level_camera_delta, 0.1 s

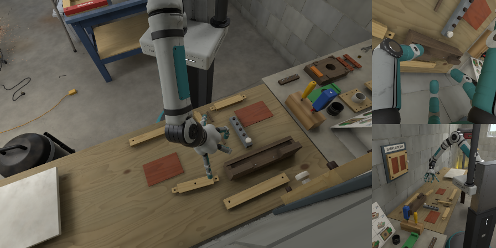R 72 671 299, 46 86 21, 89 -46 -7, 63, tips 0 -39 146, 113 -36 129, 23 32 146, -23 32 146, -113 -36 129. Base. Camera 906, -6 86 50, 100 7 0

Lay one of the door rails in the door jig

R500500500500500500501t500500500i500500500m500501500r500500500l500500500 B530496500
